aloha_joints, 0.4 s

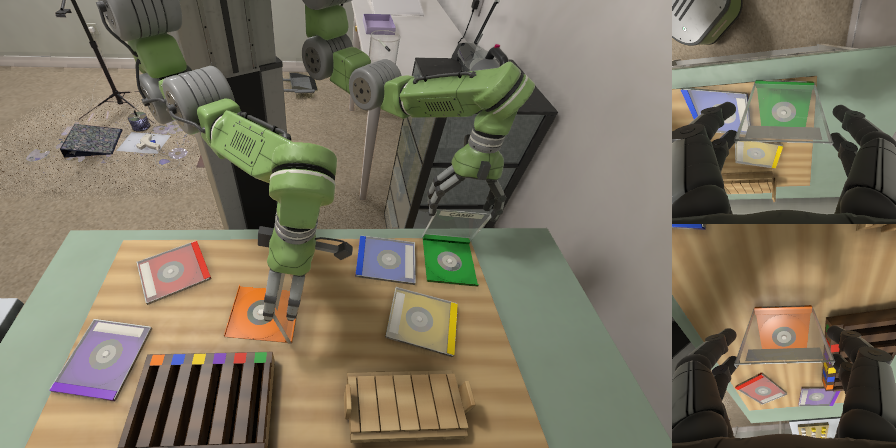R joints -8 7 90 6 47 -139 96, 547 -164 130, -8 -13 -99, 80 -60 1, 102, tips 18 -62 148, 18 57 148, -18 65 147, -18 -64 146. L joints 9 1 73 42 63 -143 -77, 571 248 129, 12 -10 -99, 60 80 -1, 109, tips 18 62 146, 18 -62 146, -18 -64 146, -18 65 145. Torso joints 648. Base. Camera 864 -283 662, -55 38 -75, 53 85 4
[0.163, 0.025, 1.274, 0.732, 1.105, -2.494, -1.349, 0.86, 0.018, 0.062, 0.146, 0.018, -0.062, 0.146, -0.018, -0.064, 0.146, -0.018, 0.065, 0.145, -0.133, 0.130, 1.572, 0.099, 0.814, -2.434, 1.678, 0.81, 0.018, -0.062, 0.148, 0.018, 0.057, 0.148, -0.018, 0.065, 0.147, -0.018, -0.064, 0.146, 0.648, 0.000, 0.000, 0.000]

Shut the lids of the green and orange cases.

[0.018, 0.455, 0.886, 0.502, 0.875, -2.383, -1.353, 0.86, 0.018, 0.062, 0.146, 0.018, -0.062, 0.146, -0.018, -0.056, 0.148, -0.018, 0.057, 0.147, 0.056, -0.344, 1.685, 0.513, 0.877, -2.306, 1.432, 0.81, 0.018, -0.062, 0.148, 0.018, 0.056, 0.148, -0.018, 0.057, 0.148, -0.018, -0.056, 0.148, 0.648, 0.000, 0.000, 0.000]
